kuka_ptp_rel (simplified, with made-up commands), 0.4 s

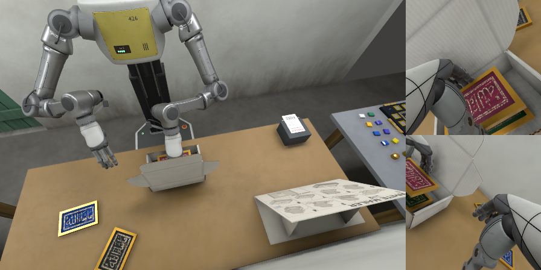R joints 28 42 -42 134 21 -87 51, 550 -152 163, 8 3 -100, 96 27 9, 104, tips 9 -11 133, 25 113 135, 7 113 135, -11 113 131. L joints 31 26 -47 113 8 -92 60, 611 102 92, 2 0 -100, -100 -2 -2, 92, tips 10 1 134, 25 -107 135, 7 -108 135, -11 -108 132. Torso joints 833. Base. Camera 1005 153 877, -54 11 -83, 20 98 0

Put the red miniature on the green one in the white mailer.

L: PTP_REL {A1 -2.63, A2 -0.82, A3 -1.85, A4 -4.24, A5 -3.10, A6 5.49, A7 0.55}
L: GRIP(77.4)
